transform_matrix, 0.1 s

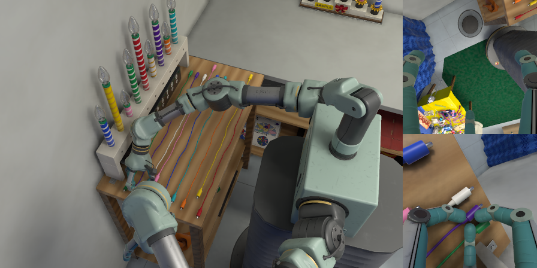R 642 39 10, 6 54 -84, 91 33 27, 16, tips 0 -15 133, 14 8 133, -14 8 132. L 401 333 362, 0 0 -100, 0 -100 0, 142, tips 0 82 147, 71 -41 147, -71 -41 147. Base. Camera 192 618 1303, 18 -55 -82, -96 -27 -3
right matrix: -0.419 0.906 0.058 0.642 0.776 0.325 0.540 0.039 0.470 0.271 -0.840 0.010; gripper: 0.016; thumb: 0.000 -0.015 0.133; index: 0.014 0.008 0.133; middle: -0.014 0.008 0.132
left matrix: 1.000 0.000 -0.002 0.401 0.000 -1.000 0.000 0.333 -0.002 0.000 -1.000 0.362; gripper: 0.142; thumb: 0.000 0.082 0.147; index: 0.071 -0.041 0.147; middle: -0.071 -0.041 0.147
base: 0.000 0.000 0.000

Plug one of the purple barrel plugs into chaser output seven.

right matrix: -0.420 0.906 0.060 0.642 0.777 0.324 0.540 0.040 0.470 0.273 -0.839 0.002; gripper: 0.008; thumb: 0.000 -0.011 0.133; index: 0.010 0.006 0.133; middle: -0.010 0.006 0.132
left matrix: 1.000 0.000 -0.003 0.400 0.000 -1.000 0.001 0.333 -0.003 -0.001 -1.000 0.362
